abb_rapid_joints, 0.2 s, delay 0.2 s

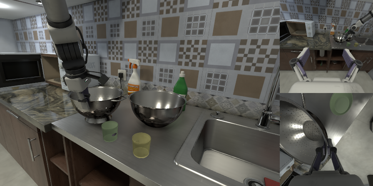R joints 122 9 83 -23 -22 -58, 693 -338 121, 30 -11 -95, -89 33 -32, 5. L joints 155 60 126 86 -35 12, 541 276 337, 67 -74 -7, -73 -68 4, 96. Torso joints 783. Camera 154 -430 327, 94 -20 -29, -20 -98 3
T_ROB_R: MoveAbsJ [121.8,8.7,82.8,-22.5,-21.6,-58.1], vmax, fine, tool0;
T_ROB_R: g_MoveTo 5.2;
T_ROB_L: MoveAbsJ [154.8,59.7,126.2,85.7,-34.5,12.3], vmax, fine, tool0;
T_ROB_L: g_MoveTo 96.0;
Set_torso [782.7];

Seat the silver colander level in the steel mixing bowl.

T_ROB_R: MoveAbsJ [131.3,8.8,83.9,-20.9,-29.1,-60.2], vmax, fine, tool0;
T_ROB_R: g_MoveTo 0.0;
T_ROB_L: MoveAbsJ [154.9,59.8,126.3,85.7,-34.4,12.3], vmax, fine, tool0;
